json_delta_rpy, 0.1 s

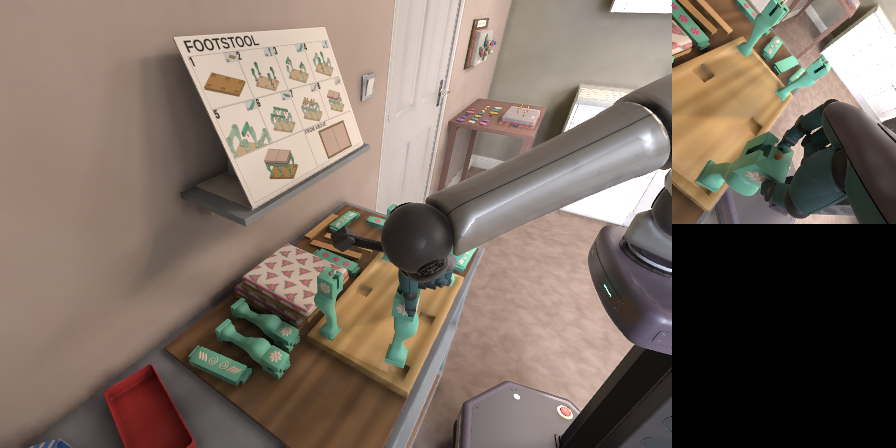R 480 250 242, -11 -2 -99, -2 -100 2, 19, tips 18 23 124, 17 69 126, 7 45 63, -10 43 56, -22 42 51. Base. Camera 467 677 659, 29 -78 -55, -93 -36 1

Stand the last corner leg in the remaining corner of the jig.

{"arm": {"position": {"x": -1.3, "y": -0.6, "z": -7.7}, "rotation": {"roll": 0.3, "pitch": 0.0, "yaw": -2.0}, "grip": 0.04}}
